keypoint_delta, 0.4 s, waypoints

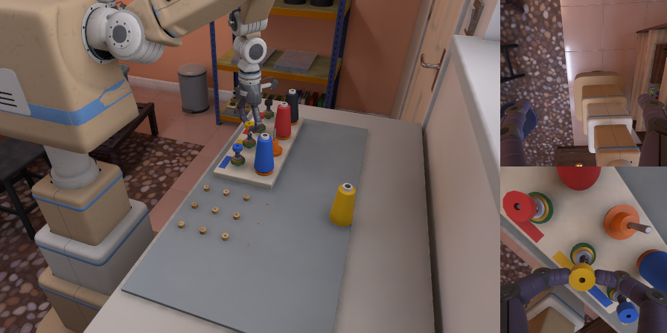R -2 526 884, 0 100 0, 44 0 -90, 21, tips 0 -21 130, 0 17 130. L -481 423 1272, 0 100 0, 94 0 -34, 126, tips 0 75 146, 0 -74 147. Base. Camera 1480, 0 60 80, 100 0 0

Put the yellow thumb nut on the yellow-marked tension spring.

R500508500506500487494500513t500505498i500493497 L500500500500500500500501501 B500500500
